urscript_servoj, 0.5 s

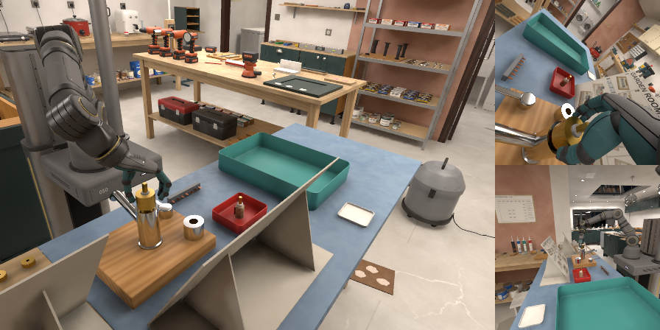R joints 40 25 16 86 32 69 -97, 495 -106 170, 1 -1 -100, 50 86 0, 46, tips 12 10 105, 20 69 106, 5 69 105. Torso joints 549. Base. Camera 991 -430 560, -51 72 -47, 79 61 6
servoj([0.6938, 0.4329, 0.2825, 1.5051, 0.5613, 1.2063, -1.6883])
rq_move(108)
set_thumb([0.012, 0.010, 0.105])
set_index([0.020, 0.069, 0.106])
set_middle([0.005, 0.069, 0.105])
set_torso([0.549])
set_base([0.000, 0.000, 0.0000])

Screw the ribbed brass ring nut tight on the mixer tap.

servoj([0.6338, 0.7094, 0.3447, 1.0989, 0.3593, 1.6451, -2.0126])
rq_move(107)
set_middle([0.005, 0.070, 0.105])
